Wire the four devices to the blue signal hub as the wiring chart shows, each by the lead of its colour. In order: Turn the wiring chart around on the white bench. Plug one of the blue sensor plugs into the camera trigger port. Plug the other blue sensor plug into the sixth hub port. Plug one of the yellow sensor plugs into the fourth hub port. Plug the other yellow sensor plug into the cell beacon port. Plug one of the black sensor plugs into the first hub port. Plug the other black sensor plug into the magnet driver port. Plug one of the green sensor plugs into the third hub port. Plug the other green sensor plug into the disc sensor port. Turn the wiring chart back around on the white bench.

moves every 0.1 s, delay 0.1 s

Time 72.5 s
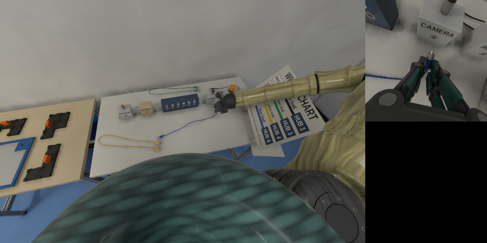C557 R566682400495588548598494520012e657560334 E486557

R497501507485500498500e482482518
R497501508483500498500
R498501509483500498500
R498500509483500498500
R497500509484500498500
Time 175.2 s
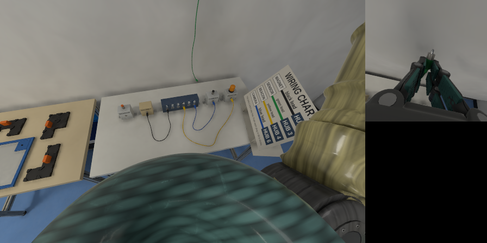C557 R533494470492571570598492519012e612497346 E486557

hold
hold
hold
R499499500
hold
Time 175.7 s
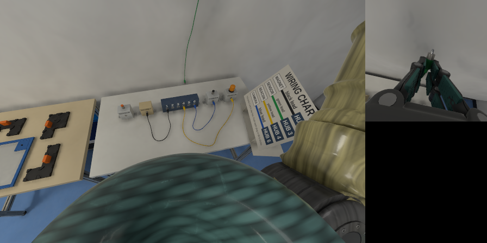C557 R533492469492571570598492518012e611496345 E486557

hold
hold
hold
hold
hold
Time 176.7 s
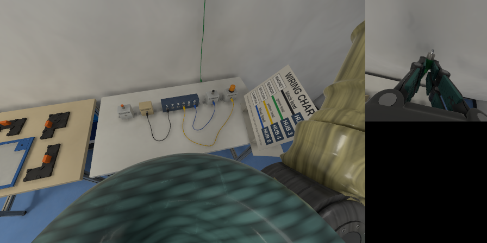C557 R533492470492571570598492518012e611496345 E486557

hold
hold
hold
hold
hold
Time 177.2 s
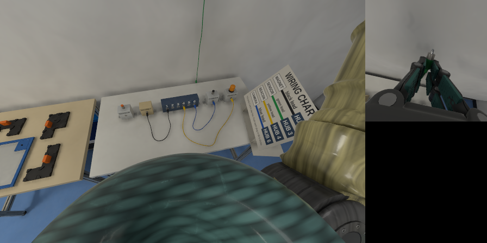C557 R533492470492571570598492518012e611496345 E486557

hold
hold
hold
hold
hold
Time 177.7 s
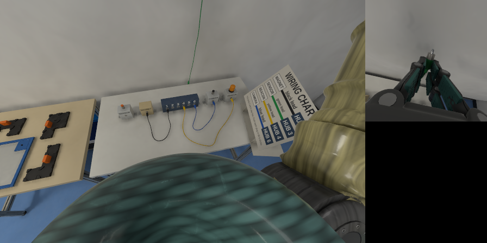C557 R533492470492571570598492518012e611496345 E486557

hold
hold
hold
hold
hold
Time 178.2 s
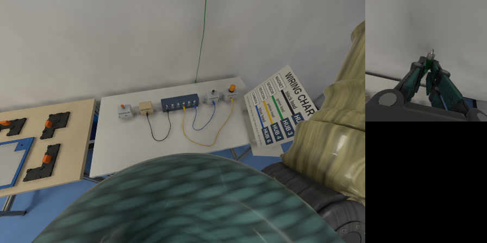C557 R533492470492571570598492518012e611496345 E486557

hold
R500495499
R501490500
R501483500
R501477499
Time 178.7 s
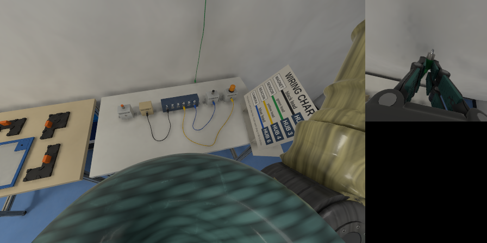C557 R534489470492571570598493518012e610495345 E486557

R501470499501501499500
R499468497e485489499
R494469492500500500500e487490499
R487474486500499501500e490490497
R480479478500499502500e494489494
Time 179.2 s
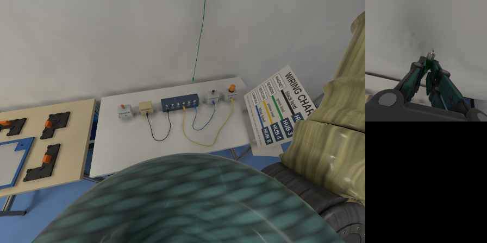C557 R533474468492571570598493518012e604490344 E486557

R473483470499499503500e497490492
R467485466499499504500e497489492
R465487465499498504500e497490492
R465488465499498504500e496490493
R466488465498498504500e495491493
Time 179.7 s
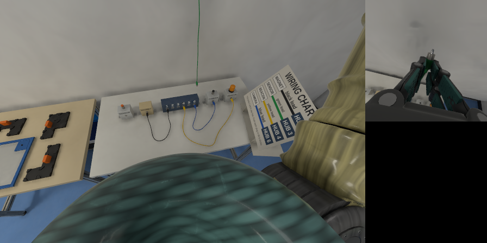C557 R517466451486570570598499521012e602484340 E486557

R466488465498498504500e494490493
R466489465499498504500e494491494
R465491465498498505500e494492494
R465494465498498505500e493492495
R466497466498498505500e493493496
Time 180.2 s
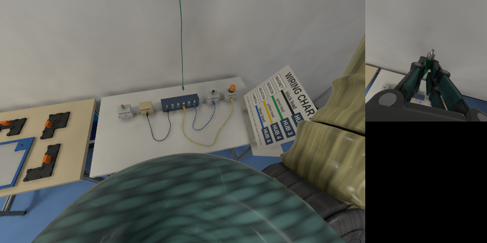C557 R498460433478571567597507524012e599479337 E486557

R466499466497497505500e493494497
R466499466497497505500e492494497
R465500465497497505500e491493497
R465500465497498505500e491493497
R466499465497498505500e490493498
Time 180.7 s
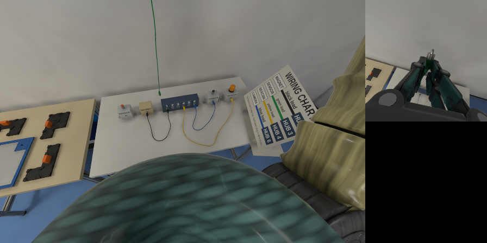C557 R480460414469571563595517527012e595475334 E486557

R466500466497497504500e489494498
R466500466497497504500e488494498
R466500466497498505500e488494497
R466500465497498505500e488494497
R466501465497497505500e487494498
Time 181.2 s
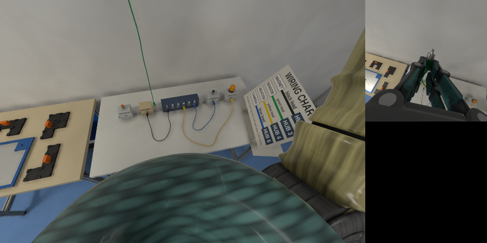C557 R461460395461571558592526530012e589472332 E486557

R466502466497497505500e487494498
R466505466496497505500e485495498
R466508466496497504500e484495499
R465511466496498504500e484496500
R465512466495498504500e483496500
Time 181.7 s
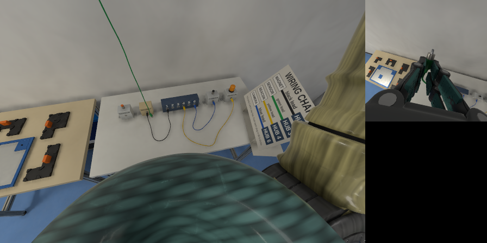C557 R443462377452571552588536532012e581468331 E486557

R466513466495497504500e483497500
R465514466495497504500e482497501
R466514466495497504500e481498501
R466514466495497503500e480498500
R465514466496497503500e479498500
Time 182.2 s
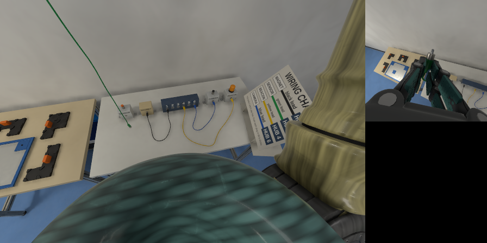C557 R426469360446572544584544532012e571466331 E486557

R465514466496497504500e478497500
R466514466495498504500e478498499
R467514467495498504500
R470515470496497504500
R475515475497498503500
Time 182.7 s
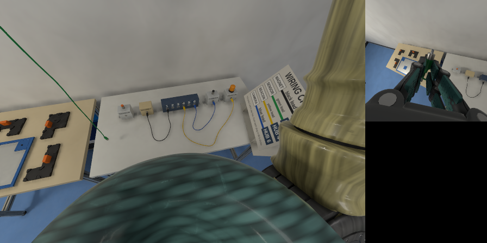C557 R406478341439571535579552531012e558465330 E486557

R483517483497499502500
R490518490498499501500e494504505
R496518496e499505507
R500515499e502504505
R501510499e502502503
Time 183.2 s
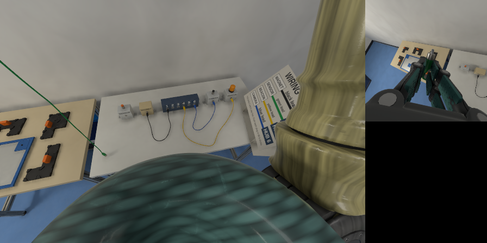C557 R399487334437571531577555531012e553465330 E486557

R500507499e501501501
hold
hold
hold
hold
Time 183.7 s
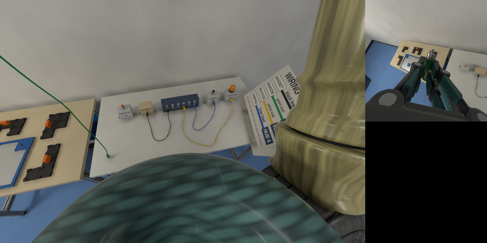C557 R399490334437571531577555531012e553466331 E486557

hold
hold
hold
hold
hold
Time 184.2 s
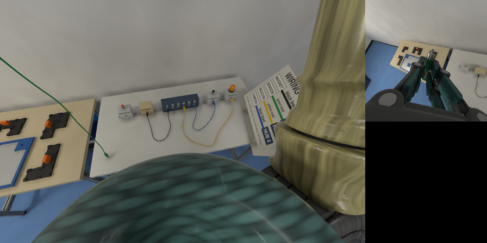C557 R399490334437571531577555531012e553466331 E486557

hold
hold
hold
hold
hold
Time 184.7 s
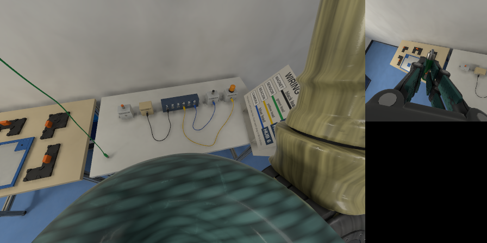C557 R399490334437571531577555531012e553466331 E486557

hold
hold
hold
hold
hold
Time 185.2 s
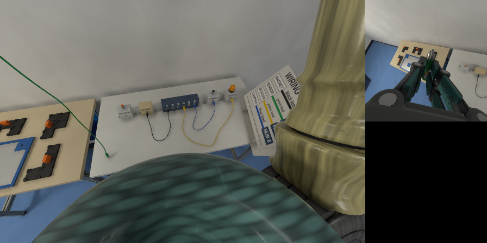C557 R399490334437571531577555531012e553466331 E486557

hold
hold
hold
hold
R504501500
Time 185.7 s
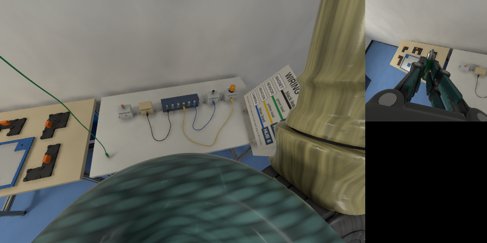C557 R399490334437571531577555531012e553466331 E486557

R509501501
R516502503501500500500
R523503505502501499500
R530504507502501498500e526502501
R534505509502501497500e530504503
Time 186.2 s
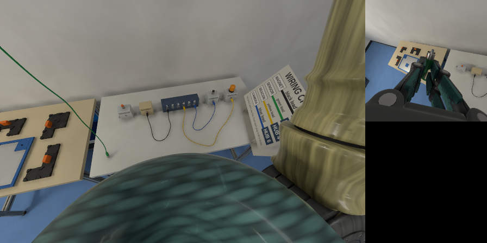C557 R407491336438571533578554532012e560465331 E486557

R537509514502501497500e532505503
R538511518503502496500e533506502
R539514522504502496500e532508503
R539516525504503495500e533509503
R540519526504503495500e533510502
